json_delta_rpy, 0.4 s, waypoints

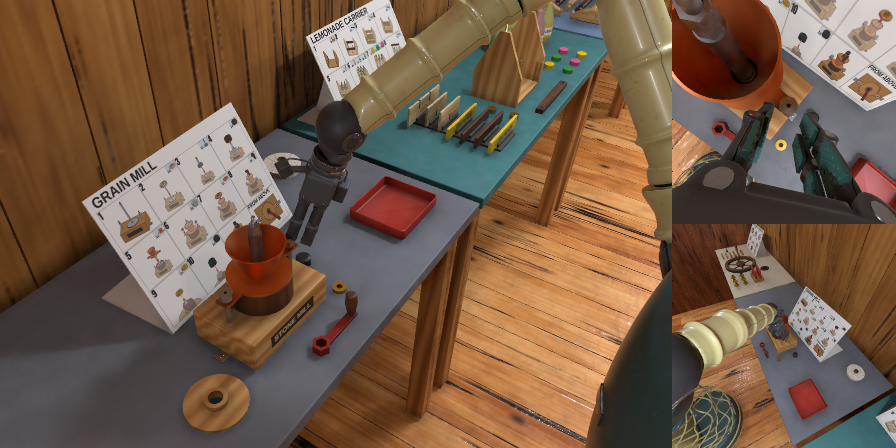R 740 -195 180, 30 5 -95, 13 -99 0, 36. Base. Camera 398 615 903, 25 -73 -63, -95 -33 0

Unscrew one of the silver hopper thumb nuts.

{"arm": {"position": {"x": 10.6, "y": -0.1, "z": -35.2}, "rotation": {"roll": 0.0, "pitch": 0.0, "yaw": -0.5}}}
